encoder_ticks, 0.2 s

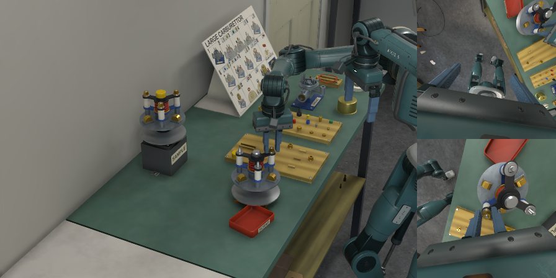R joints 80 31 -75 92 -98 100 157, 490 -125 167, 0 0 -100, 99 -13 0, 23. L joints 133 32 -95 107 130 -97 76, 340 93 393, 0 0 -100, 0 -100 0, 110. Torso joints 432. Base. Camera 1136 1393 1198, -24 -82 -52, -96 29 -2
2957,2396,1200,3094,931,3190,3834,23,3559,2413,971,3262,3527,946,2909,110,432,0,0,2048

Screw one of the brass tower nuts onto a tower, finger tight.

2965,2401,1188,3102,938,3183,3523,23,3559,2413,971,3262,3527,946,2909,110,432,0,0,2048
